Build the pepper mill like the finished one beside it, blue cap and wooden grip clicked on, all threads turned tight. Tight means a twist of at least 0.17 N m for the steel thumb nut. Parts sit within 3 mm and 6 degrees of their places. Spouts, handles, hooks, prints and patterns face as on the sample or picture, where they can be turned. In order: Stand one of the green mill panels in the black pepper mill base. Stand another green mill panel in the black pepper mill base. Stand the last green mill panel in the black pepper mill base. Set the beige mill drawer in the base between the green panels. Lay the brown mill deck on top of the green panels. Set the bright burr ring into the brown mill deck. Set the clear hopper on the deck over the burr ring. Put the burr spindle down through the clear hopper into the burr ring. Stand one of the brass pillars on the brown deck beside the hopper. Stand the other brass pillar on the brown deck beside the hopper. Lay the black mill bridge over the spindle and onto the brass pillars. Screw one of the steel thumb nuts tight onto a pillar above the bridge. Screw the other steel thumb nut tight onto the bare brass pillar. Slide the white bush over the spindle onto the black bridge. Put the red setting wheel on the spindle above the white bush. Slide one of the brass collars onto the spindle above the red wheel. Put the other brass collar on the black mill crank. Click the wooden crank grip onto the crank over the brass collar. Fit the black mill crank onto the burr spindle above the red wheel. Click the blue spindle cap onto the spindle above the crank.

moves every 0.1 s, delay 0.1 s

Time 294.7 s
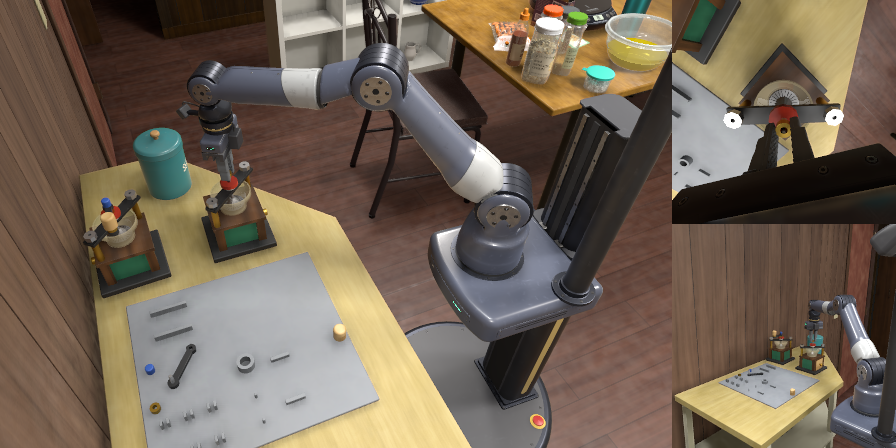C546 R434696477501600500516500599017e515625461

R502505500
R502505500
R501504500
R501504500
R501504500
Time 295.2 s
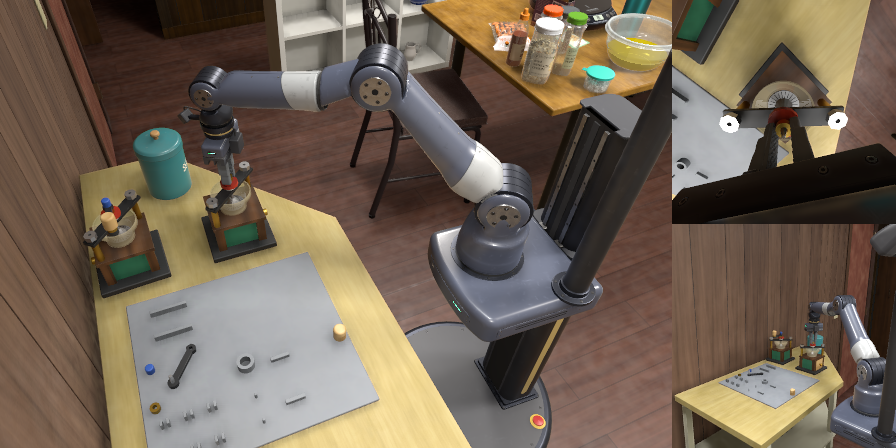C546 R434699477501600500516500599017e515625461

R501502500
hold
hold
R501500500500500500512
hold
hold
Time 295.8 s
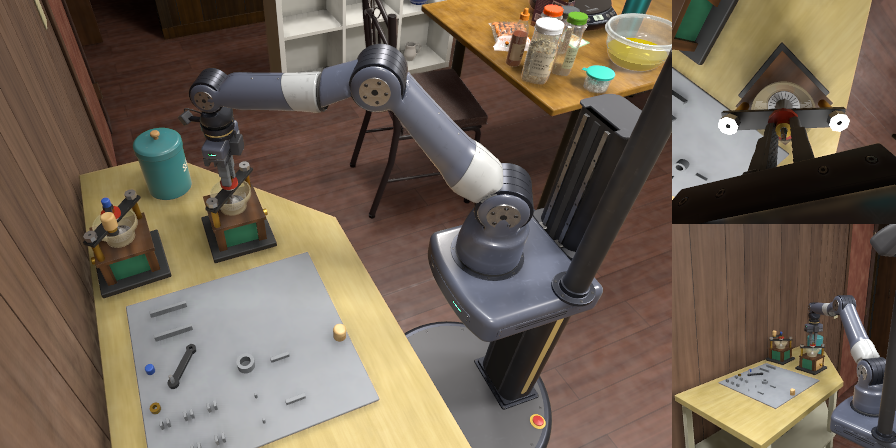C546 R434700477501600500516500599024e515625461

hold
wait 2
R502488500
R501476498500499500504
R498467487499498502500
R495469474499496503500
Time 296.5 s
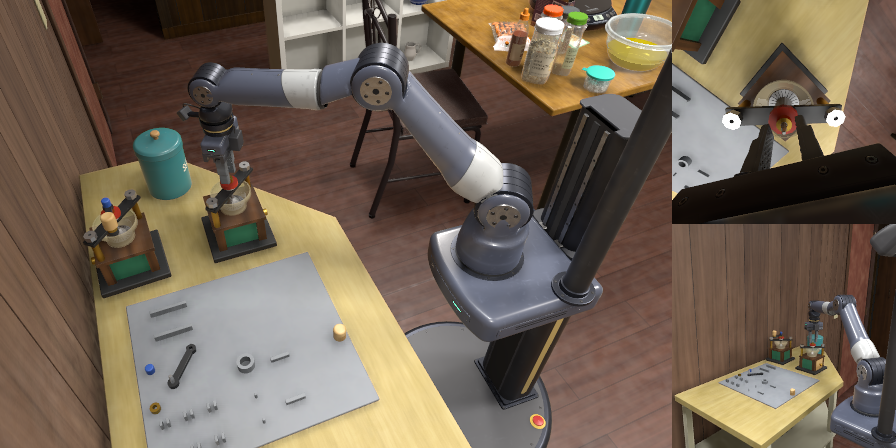C546 R434693476501600500515500599033e516624460

R492487459499493503500
R489507448498491504500
R488519443497490505500
R489522443497490505500
R489522445498491505500
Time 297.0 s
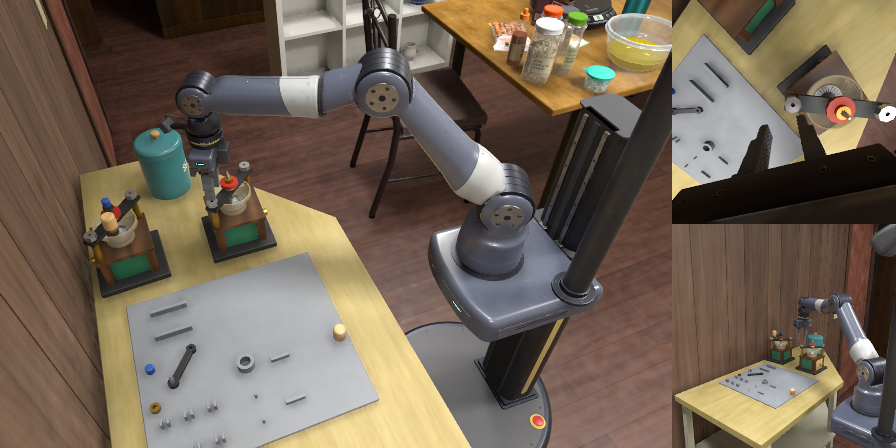C546 R428693451494600496500504600033e515623449

R489522444498491506500
R489522443498490506500
R489522445498490506500
R488522445498491506500
R488521445499491506500
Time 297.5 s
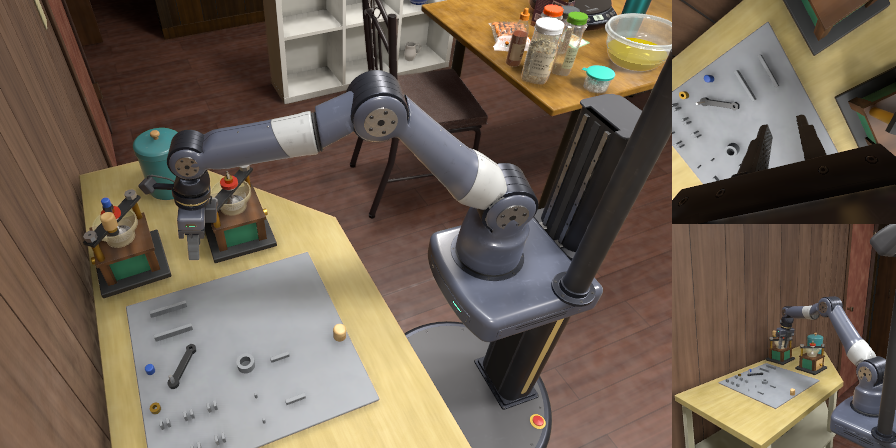C546 R422706420485598491482507598033e511629437

R489522444499491506500
R489521445499491506500
R489522445499491506500
R489522446499491506500
R488522445499491507500
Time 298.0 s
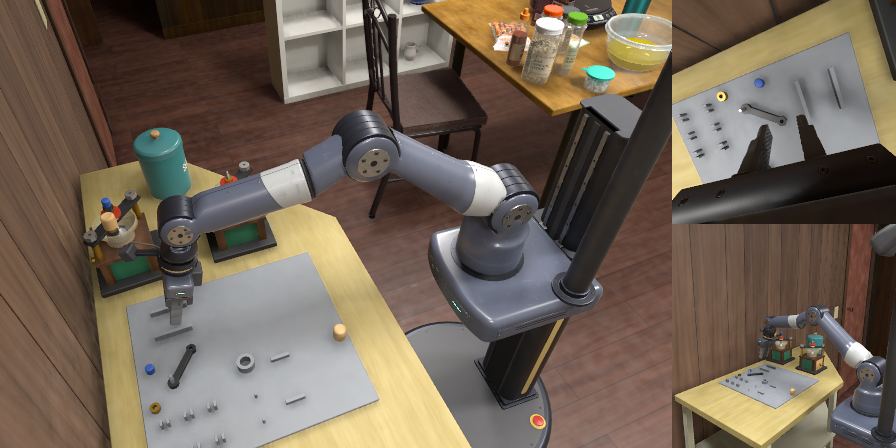C546 R415718390477596486465505594033e506641422

R488521446499491507500
R490521449500491506500
R491521456500492506500
R494518469500495504500
R496514482499497503500
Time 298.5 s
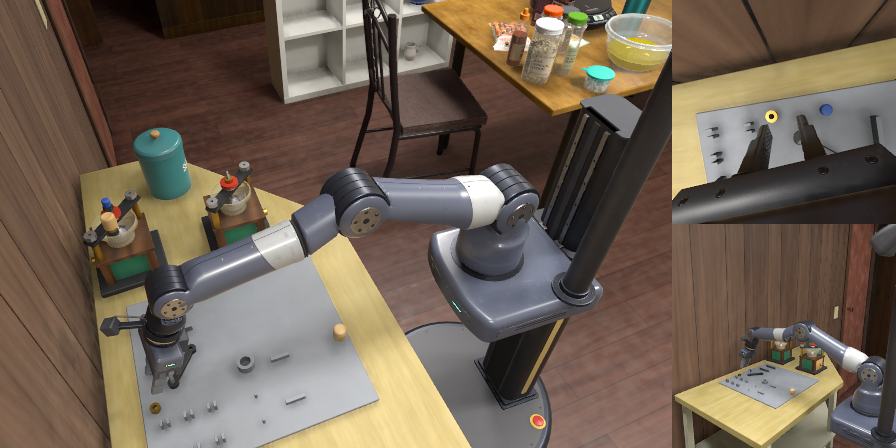C546 R409730363469593482450500587033e502661410

R498508492
hold
R501499501500500500500
hold
hold
hold
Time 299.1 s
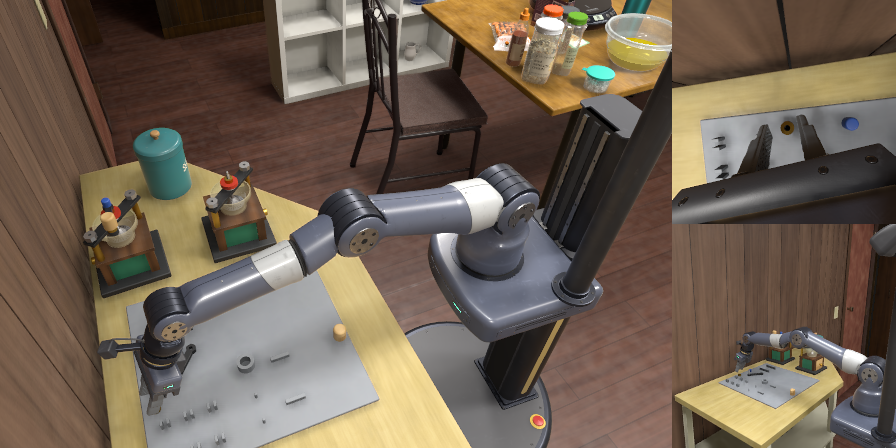C546 R408733359468593481449500586033e502664408

hold
R501499502
R501499503
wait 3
R501508501
R502517501
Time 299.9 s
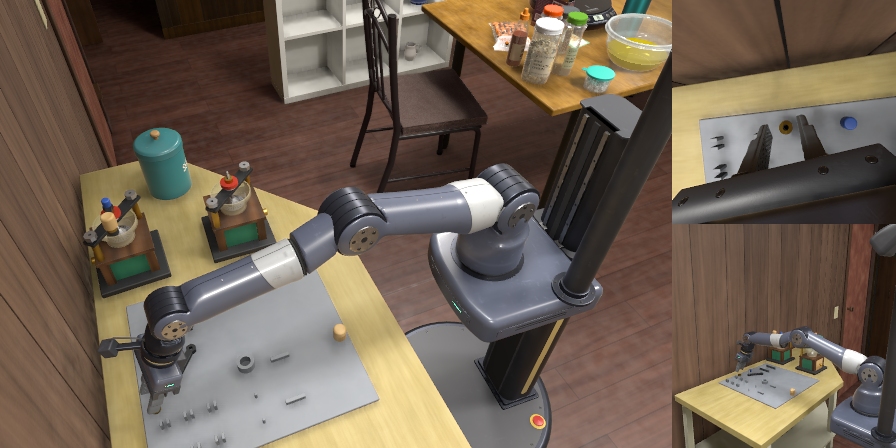C546 R408733360468593481449500586033e502664409

R502518500
R501511500
R501506501
hold
hold
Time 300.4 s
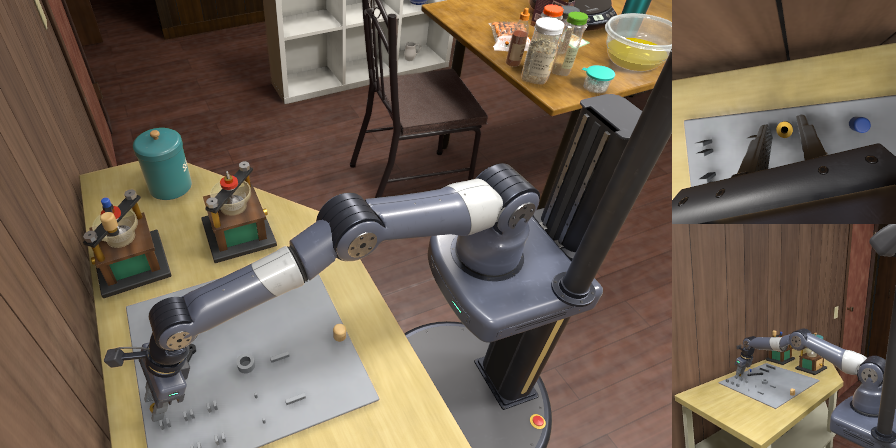C546 R409741360468593481449500586033e501666408

R501499501500500500466
R501499501
hold
hold
hold
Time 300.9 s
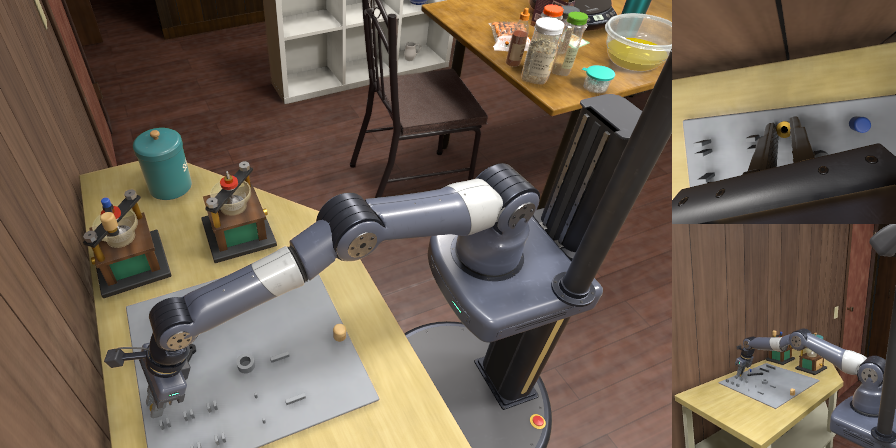C546 R409741360468593481449500586017e501667408

hold
R501491501
R501481502
R504472508
R507468515500501500500
R511470523
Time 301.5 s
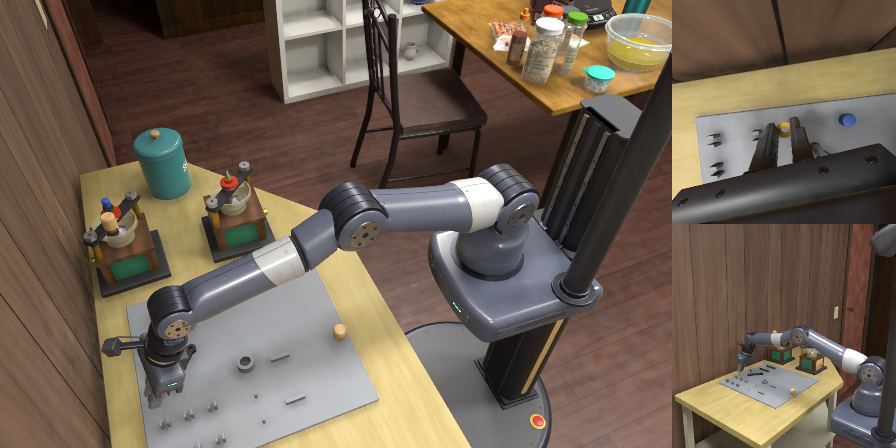C546 R410731363467593481449500586017e503657410

R513478528
R511490525500501500500
R508500517
hold
R502500503
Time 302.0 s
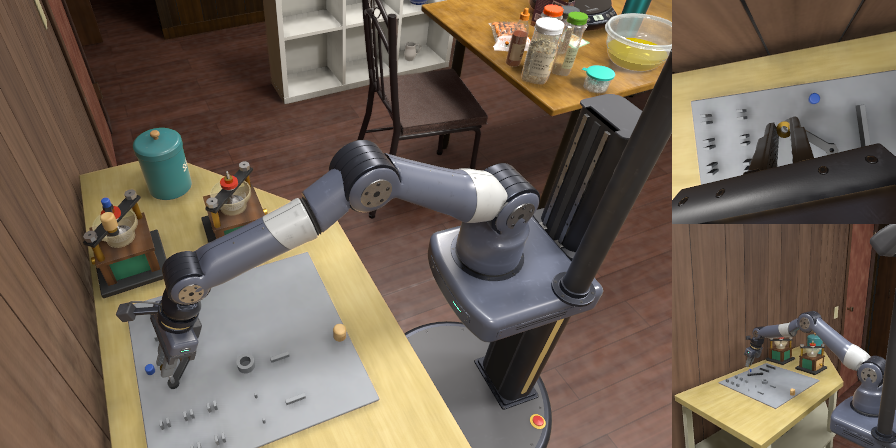C546 R415726373467593482450500587017e507644416

hold
hold
R501505501
R501511501
R501513501
R501511501
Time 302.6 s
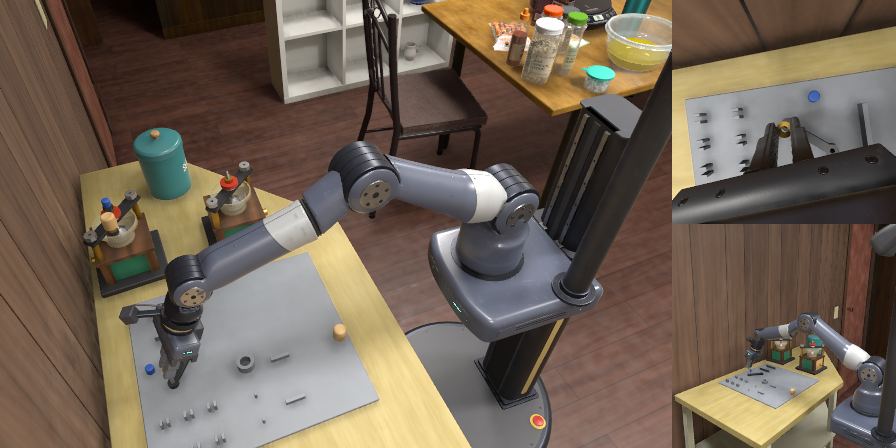C546 R415730373467593482450500587017e506645416

R501506501
hold
hold
R501499501
R500501501
R500503501499500500500
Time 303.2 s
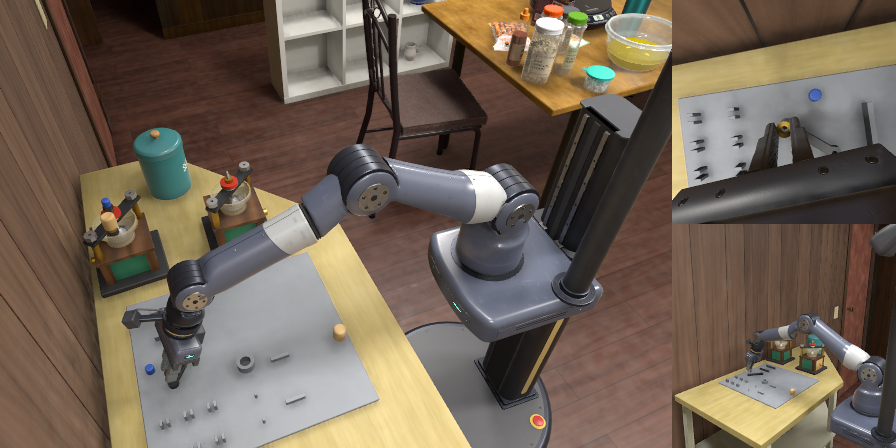C546 R415732373467593482450500587017e506646415

R501505501
R501505501
R501504501
R501504501
R501504501
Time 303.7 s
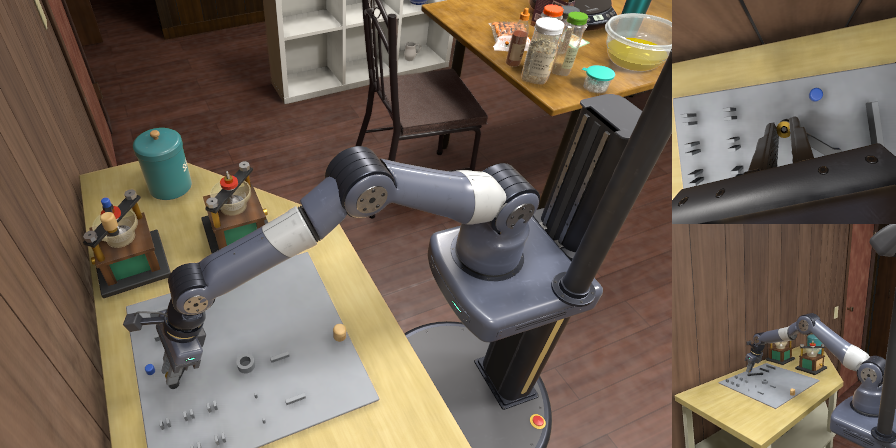C546 R415735373467593481450500587017e505647415

R501505500
R501505500
R500504501
R500504501
R501503501
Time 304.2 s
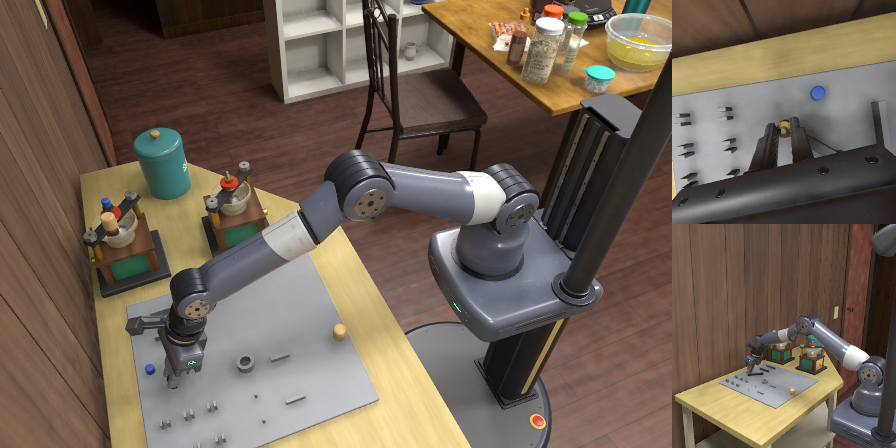C546 R415738373467593481450500587017e504649415

R501502501
R501500501
hold
hold
R501500501500500500513
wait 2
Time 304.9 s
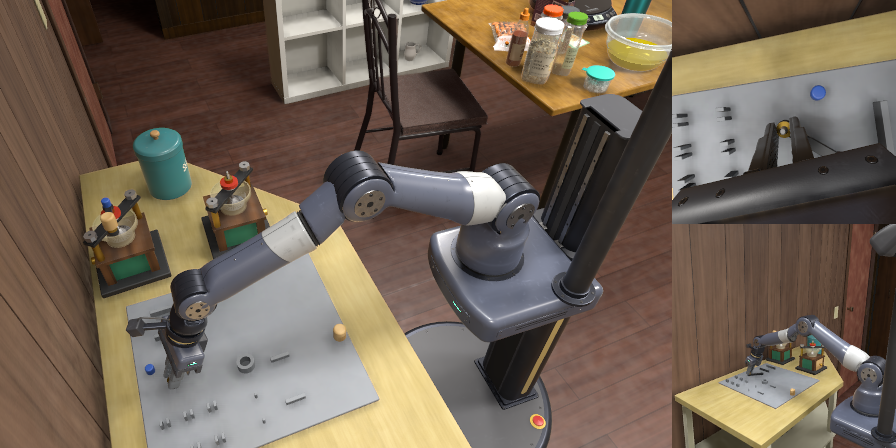C546 R415738373467593481450500587021e504649415

hold
hold
hold
R501488501
R505478502500500500511
R519473506
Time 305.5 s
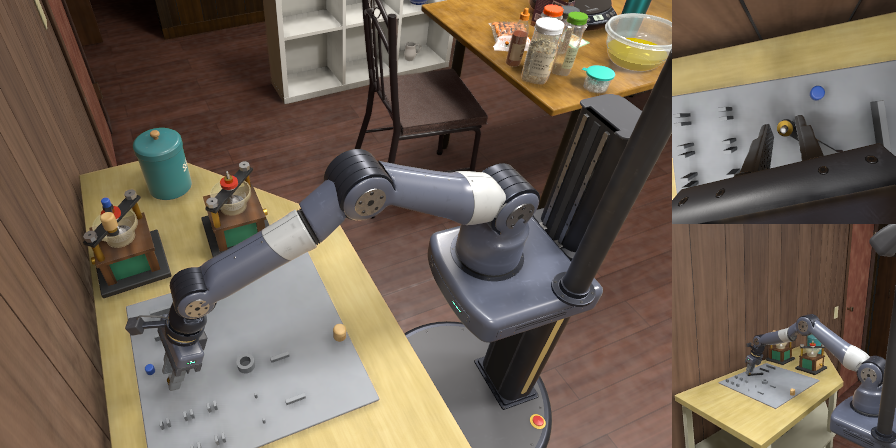C546 R415734373467593481450500587032e506646416

R534475511501500499500
R546483515501500498500
R552493518501500498500
R555498519502500497500
R557499519
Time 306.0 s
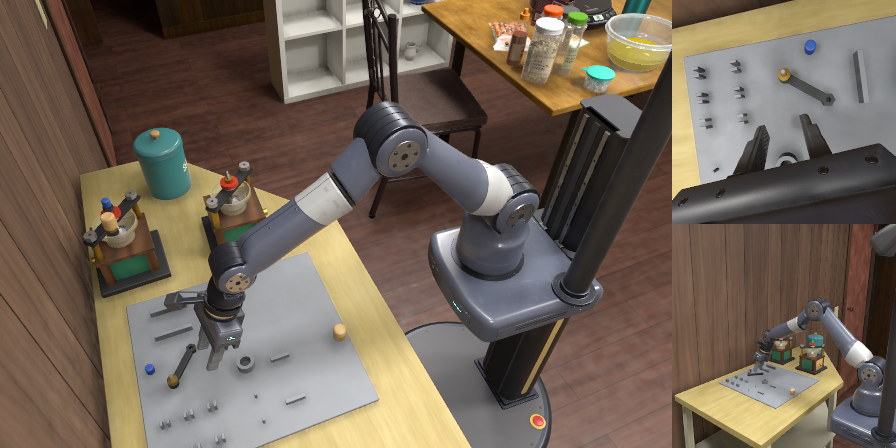C546 R439727381470594483450500587041e520624420

R556499518501499497500
R557499519501499497500
R556499519502500497500
R556499518
R556499518501500498500
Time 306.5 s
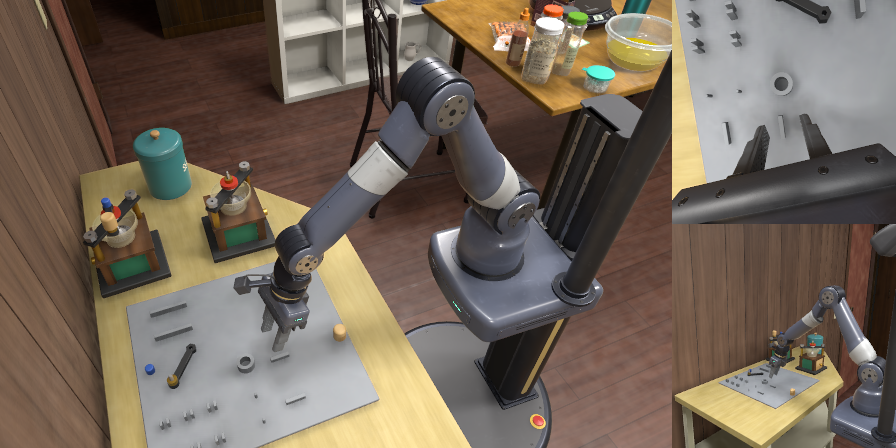C546 R469727391473595485450500587041e537610426

R556500519501500497500
R552501518502499497500
R545503515
R532506511501500498500
R521508507
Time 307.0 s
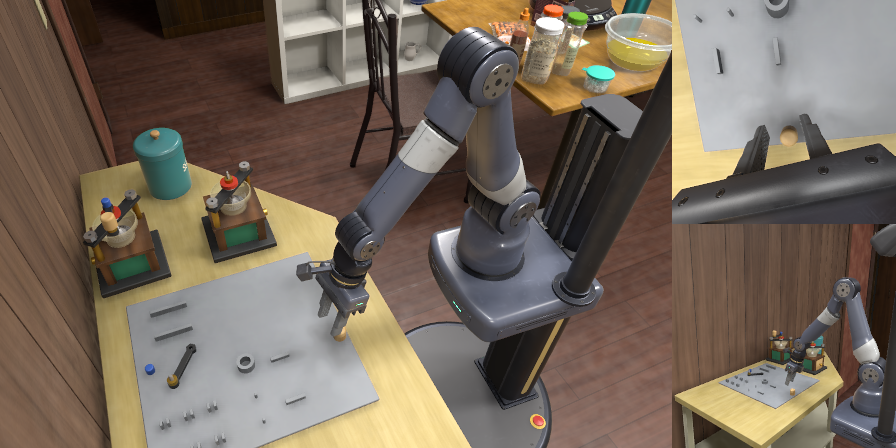C546 R495728399477596487449500586041e550602431

R510506503
hold
hold
R500499501
R500501501
R500508502
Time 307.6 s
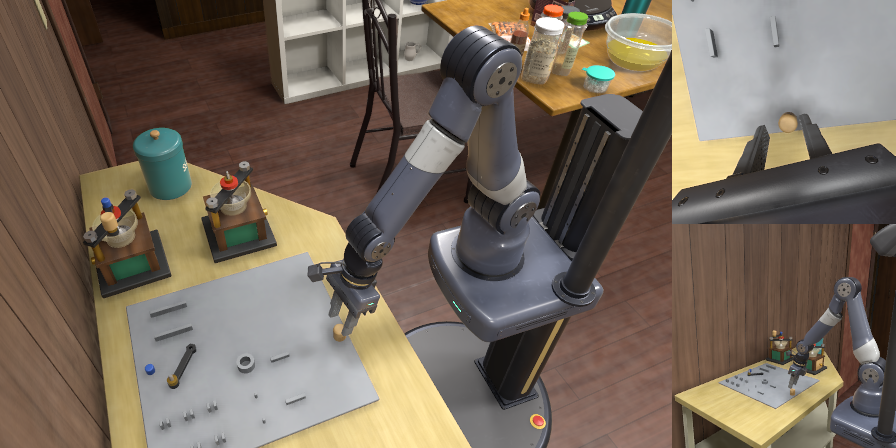C546 R497730400477597487450500586041e550602430

R499515503
R499518503
R499517502
R500513501
R501509501
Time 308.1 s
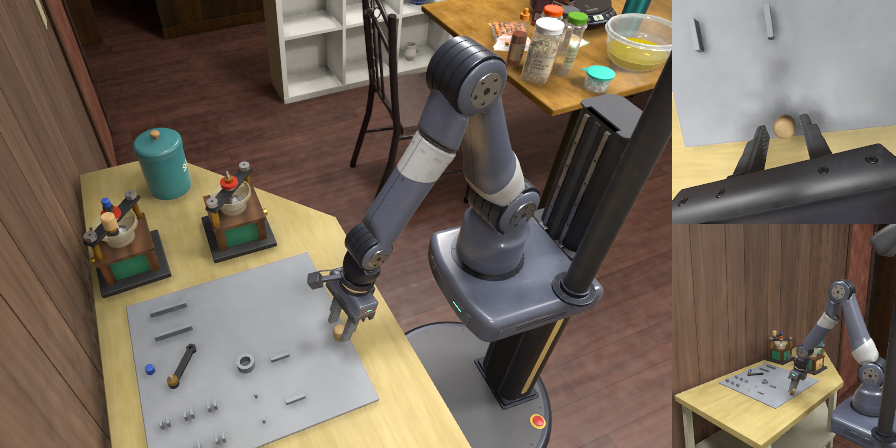C546 R497738401478597487450500586041e543606427

hold
R500501501
hold
R500500500500500499460
hold
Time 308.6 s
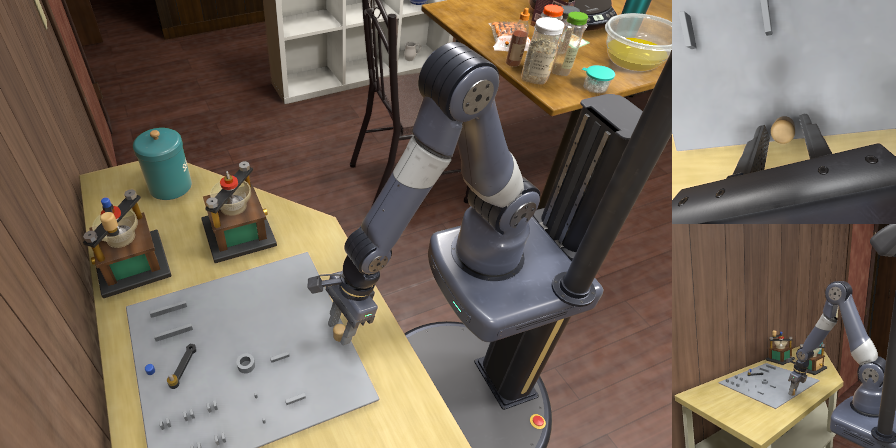C546 R497739401478597487449500586039e542607426

hold
hold
hold
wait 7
R497492499
R491485497
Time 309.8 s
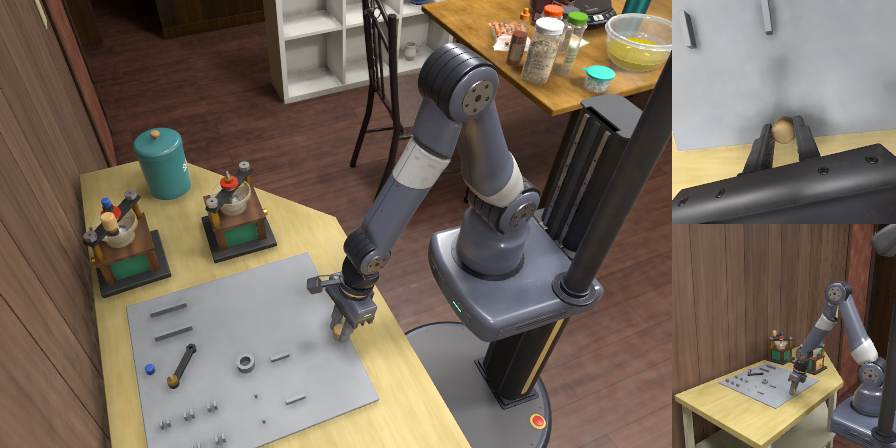C546 R496738400478597487449500586026e542607427

R477483494
R464485490
R453487486
R448489483
R447490483
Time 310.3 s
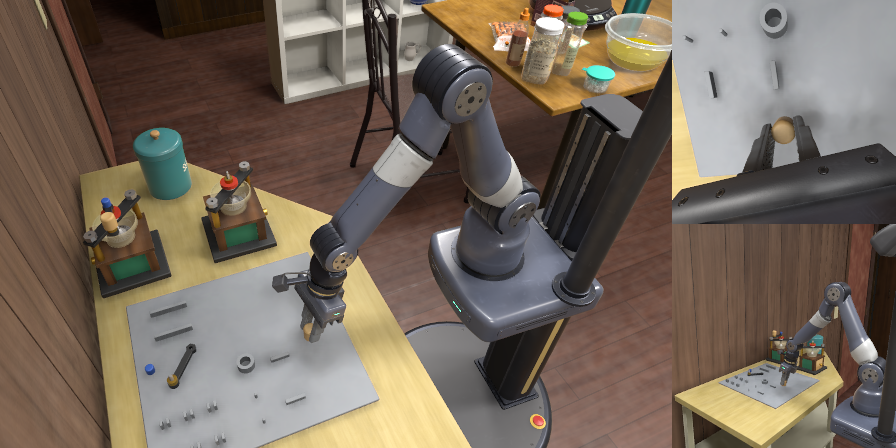C546 R476731394479597487449500586026e537610426

R446490484
R446490484
R446491483
R447491483499501501500
R446491483
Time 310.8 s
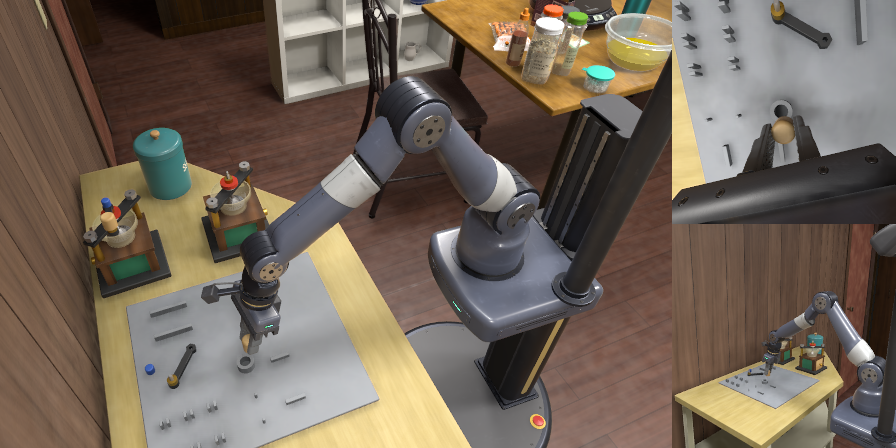C546 R447726384479597487450501587026e522622421

R446490483
R446491483500500501500
R450493484
R456495486
R467498490
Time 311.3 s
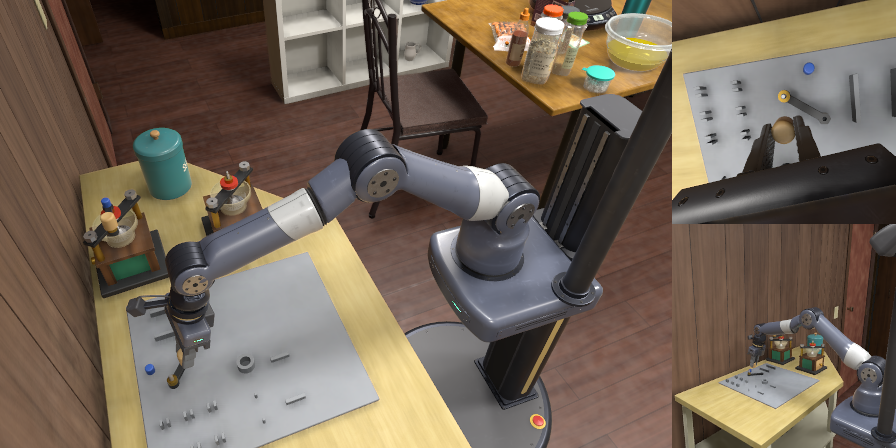C546 R419723375479597488450500587026e506645416

R478501494
R489501497
hold
R500498501
hold
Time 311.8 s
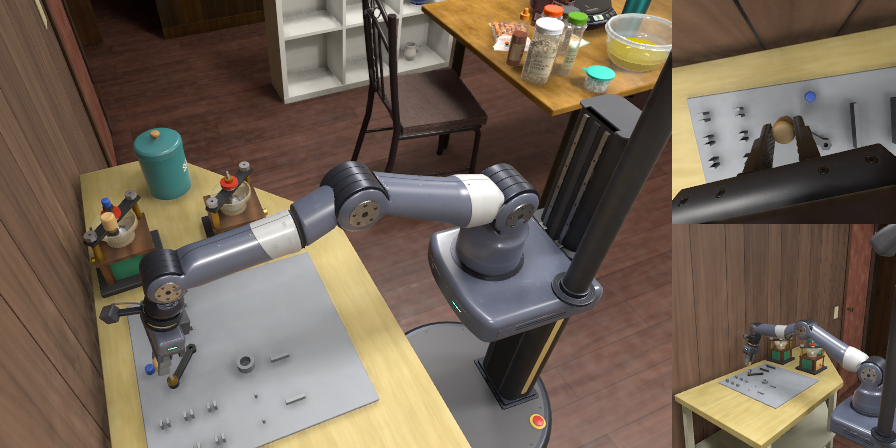C546 R413724373478597487450500587026e503654414

hold
R504507500
R506514500
R505515500
R503513501
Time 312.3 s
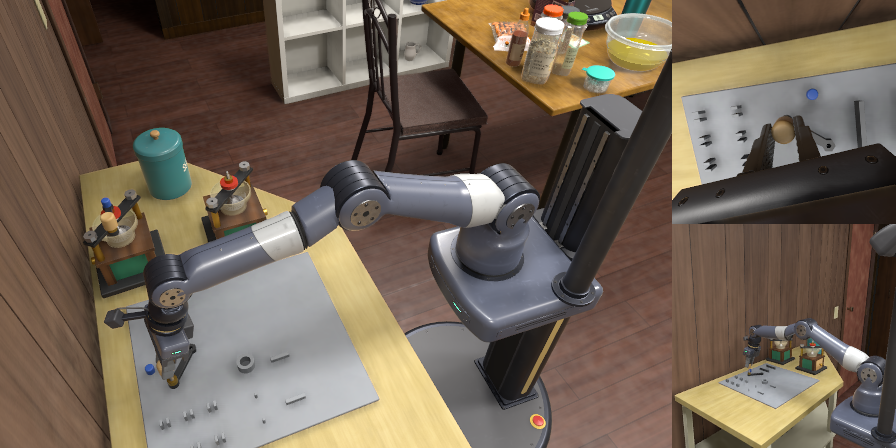C546 R414728373478597487450500587026e503653414

R502508501
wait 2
R501499501
hold
R501500501
R501502501
R501503501
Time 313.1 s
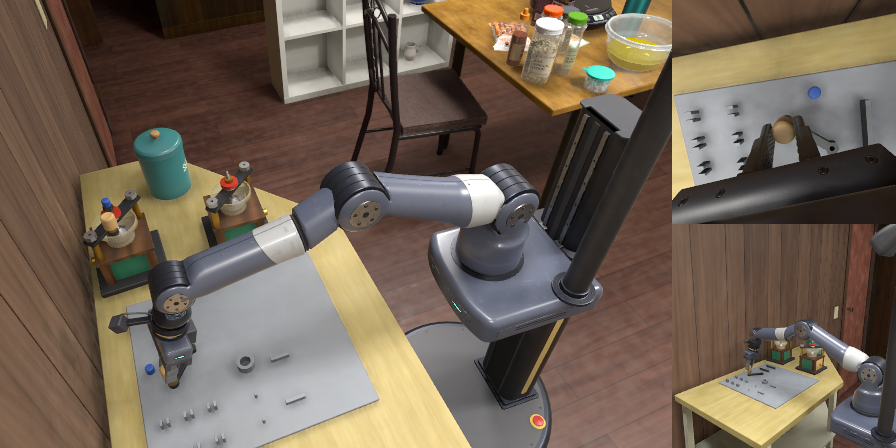C546 R415731373478597487450500587026e503654414

R501504501
R501504501
R501504501
R501503501
R501504501
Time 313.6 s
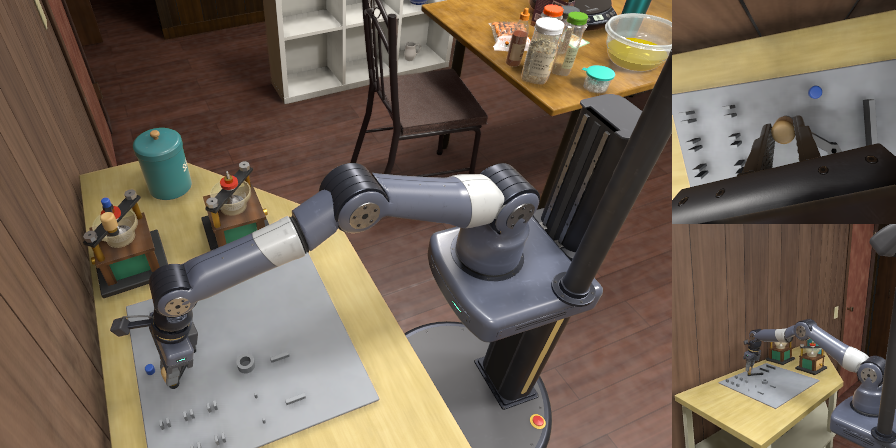C546 R415734373478597487450500587026e502655414

R501503501
hold
R501499501
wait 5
R501501501501500500500
R500503501
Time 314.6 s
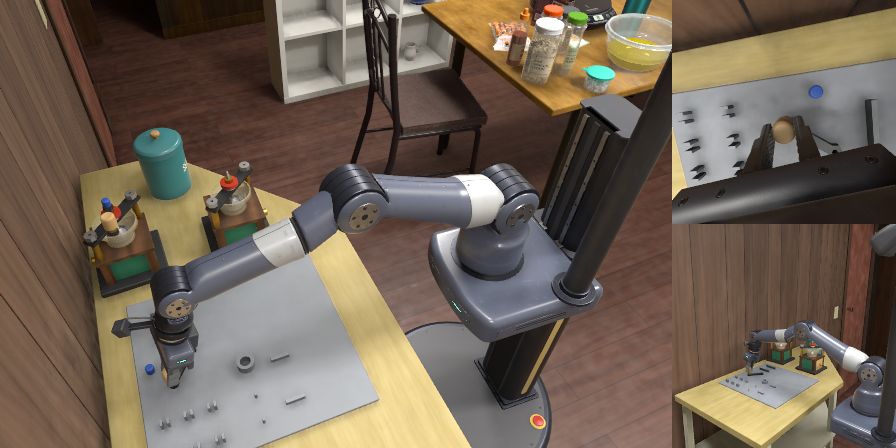C546 R415734373478597488450500587026e502655414

R501504501
R501505501500500499500
hold
hold
R501502501
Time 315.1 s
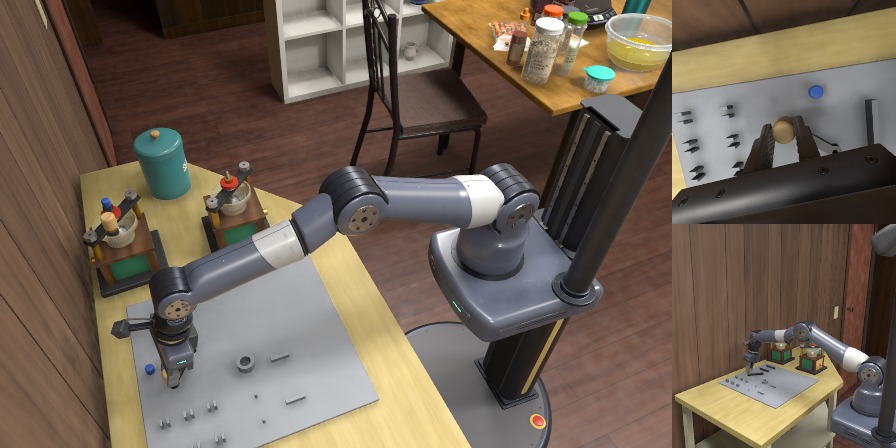C546 R415734373478597488450500587026e502656414

R501500501501500500511
R501499501
hold
hold
hold
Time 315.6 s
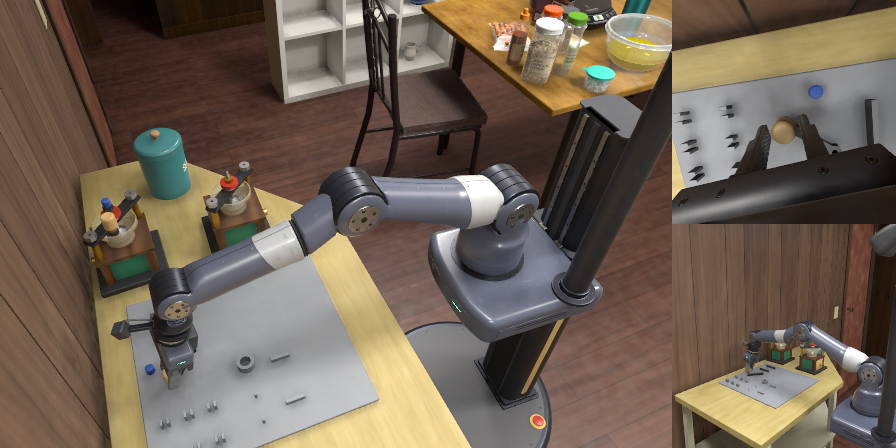C546 R415735373478597489450499587037e502656413

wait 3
R500490501
R500479501500500500490
R501468501
R502464503500496499500
R504472509502484498500
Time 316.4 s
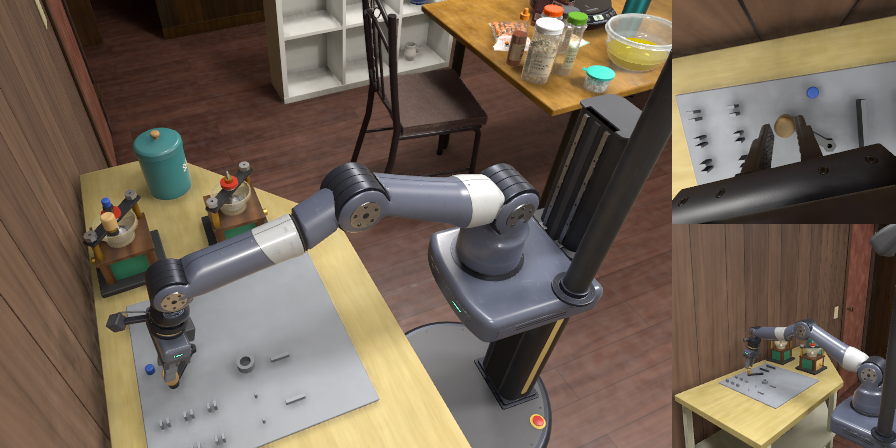C546 R415725373479597489450499587027e503652414

R506486517505472497500
R506502521505465496500
R507514521504463496500
R506524519503466497500
R506526515502473498500
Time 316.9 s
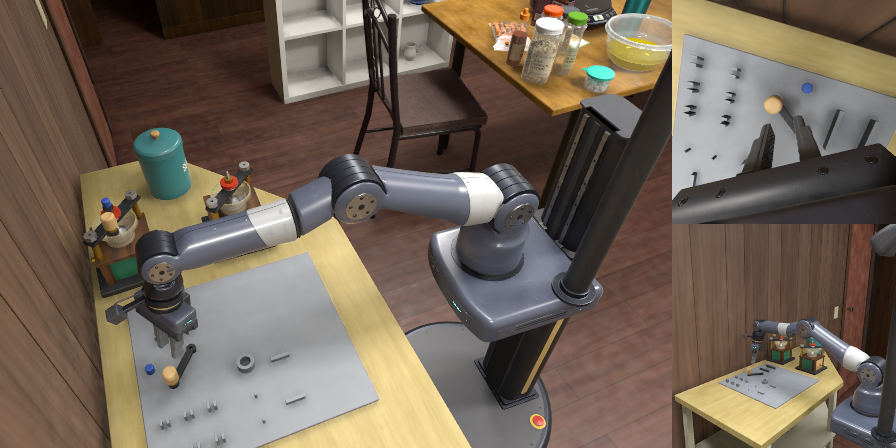C546 R417724382492599487412499547027e500654419

R504525510501483498500
R502520505500492499500
R501510502
hold
hold
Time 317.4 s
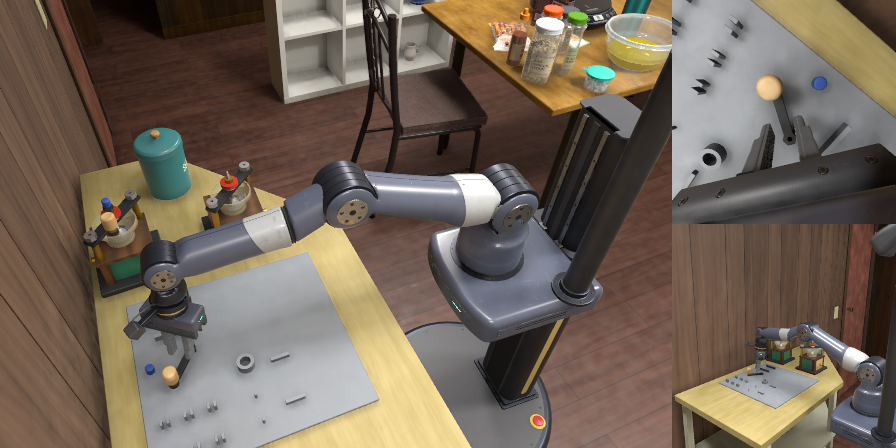C546 R418734385497599487404500526027e499658420

hold
R501509500
R501518500
R501519500
R501512500
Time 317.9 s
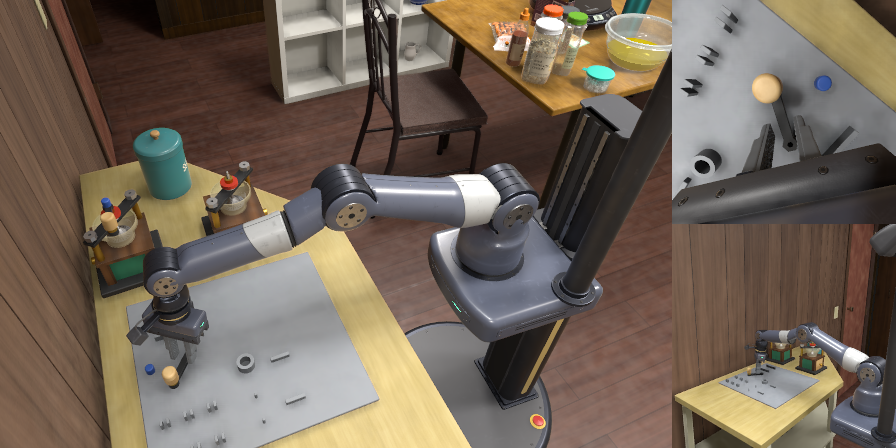C546 R418739385497599487404500527027e498661420

R501506500
R501501501
R501499501
R501499501500500501473
hold
